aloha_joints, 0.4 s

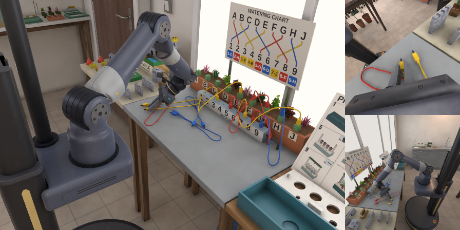R joints -19 66 69 32 83 31, 424 251 836, -65 33 -69, 45 89 0, 12. Torso joints 518. Base. Camera -159 -787 1532, 48 70 -53, 83 -55 1
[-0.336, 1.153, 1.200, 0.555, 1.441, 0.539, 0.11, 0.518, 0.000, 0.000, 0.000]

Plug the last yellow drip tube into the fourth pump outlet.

[-0.360, 1.015, 1.283, 0.485, 1.365, 0.579, 0.00, 0.518, 0.000, 0.000, 0.000]
